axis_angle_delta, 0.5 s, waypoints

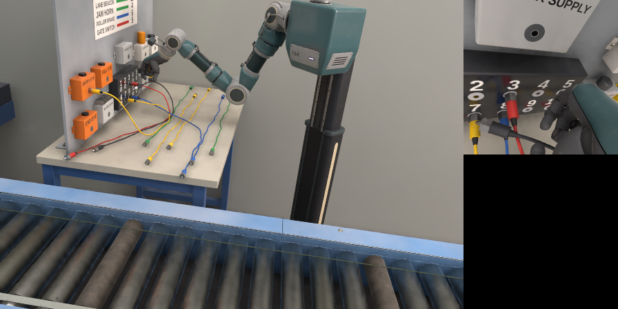R 407 -557 987, 23 5 -97, 20 -98 -1, 8, tips 18 30 106, 18 64 108, 6 43 74, -10 40 66, -22 39 59. Base. Camera 1139 988 1486, -56 -71 -43, -81 58 9

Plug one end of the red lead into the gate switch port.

position: -0.1 0.0 -1.3; rotation: -0.08 0.62 0.78 0.2; gripper: 0.8; thumb: 0.0 0.0 0.0; index: 0.0 0.0 0.0; middle: 0.0 0.0 0.0; ring: 0.0 0.0 0.0; little: 0.0 0.0 0.0
base: 0.0 0.0 0.0
